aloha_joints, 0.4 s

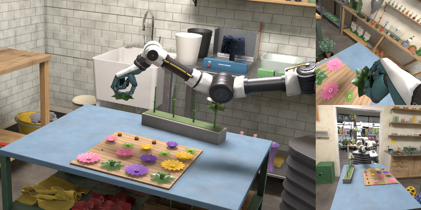R joints 62 46 51 24 -80 14, 542 -671 1125, 12 13 -98, 74 -67 0, 3, tips 17 32 107, 19 58 108, 6 44 67, -10 41 59, -21 41 54. Torso joints 391. Base. Camera 1368 949 1702, -50 -81 -32, -86 51 6
[1.088, 0.805, 0.887, 0.417, -1.390, 0.250, 0.04, 0.017, 0.032, 0.107, 0.019, 0.058, 0.108, 0.006, 0.044, 0.067, -0.010, 0.041, 0.059, -0.021, 0.041, 0.054, 0.391, 0.000, 0.000, 0.000]

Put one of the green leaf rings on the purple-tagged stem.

[1.099, 0.789, 0.878, 0.397, -1.389, 0.251, 0.01, 0.018, 0.033, 0.106, 0.019, 0.054, 0.106, 0.006, 0.044, 0.067, -0.010, 0.041, 0.059, -0.021, 0.040, 0.054, 0.391, -0.031, -0.019, -0.047]
